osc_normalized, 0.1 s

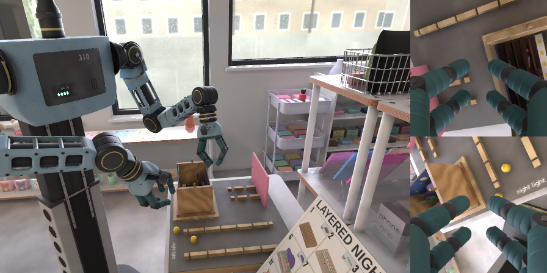R 445 -4 211, 9 58 -81, 17 -81 -56, 16, tips 19 -16 131, 19 16 131, -19 16 131, -19 -16 131. L 455 234 209, 28 -19 -94, -90 -40 -19, 17, tips 19 16 131, 19 -16 131, -19 -17 132, -19 16 131. Base. Camera 884 -422 637, -53 75 -39, 82 57 -2

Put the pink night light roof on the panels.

[0.000, 0.000, 0.000, 0.000, 0.000, 0.000, 0.72, 0.000, 0.000, 0.000, 0.000, 0.000, 0.000, 0.000, 0.000, 0.000, 0.000, 0.000, 0.000, 0.085, 0.129, -0.012, 0.029, 0.063, 0.067, 0.70, 0.000, 0.000, 0.000, 0.000, 0.000, 0.000, 0.000, 0.000, 0.000, 0.000, 0.000, 0.000, 0.000, 0.000, 0.000]
